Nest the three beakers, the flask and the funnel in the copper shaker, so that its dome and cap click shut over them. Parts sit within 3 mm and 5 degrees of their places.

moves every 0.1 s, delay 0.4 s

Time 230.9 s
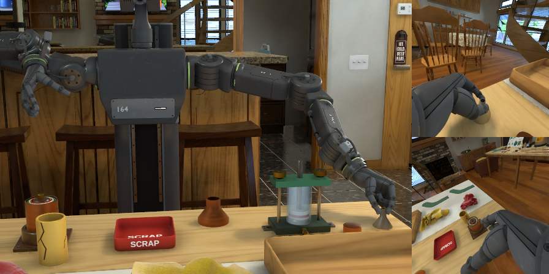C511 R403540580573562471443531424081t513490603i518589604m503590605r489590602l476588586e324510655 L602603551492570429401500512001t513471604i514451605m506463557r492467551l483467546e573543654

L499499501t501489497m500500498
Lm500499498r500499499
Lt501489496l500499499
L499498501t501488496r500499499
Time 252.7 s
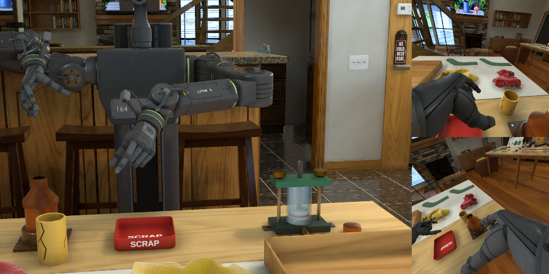C511 R403540580573562471443531423081t513490603i518589604m503590605r489590602l476588586e324510655 L458569529437573474464502593037t513494604i512427605m505463562r492466555l482467550e539536611

L582501491500490501500e528497524
L582501492500490501500e525498524
L582501493500490500500e522498523
L582502495499491500500e519497520
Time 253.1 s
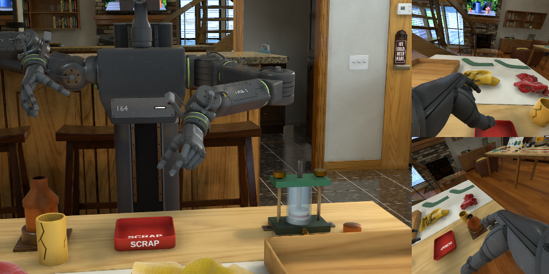C511 R403540580573562471443531424081t513490603i518589604m503590605r489590602l476588586e324510655 L485570526439572467455502589037t513494604i512427605m505463562r492467555l482467550e552535620

L581503496499491500500
L581505498499490501500
L581507500500490501500
L581509503500491501500
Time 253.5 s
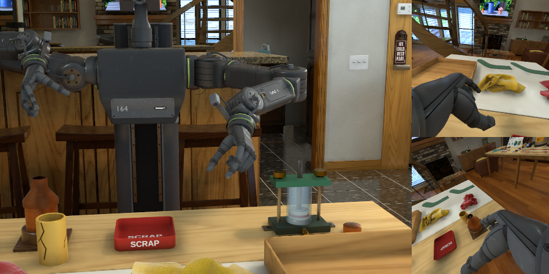C511 R403540580573562471443531424081t513490603i518589604m503590605r489590602l476588586e324510655 L510571523441571461446501584037t513494604i512427605m505463562r492467555l482467550e559535627

L581512506500491501500
L579515510499492500500e507506512
L578521515499492500500e507508511
L572527522499492500500
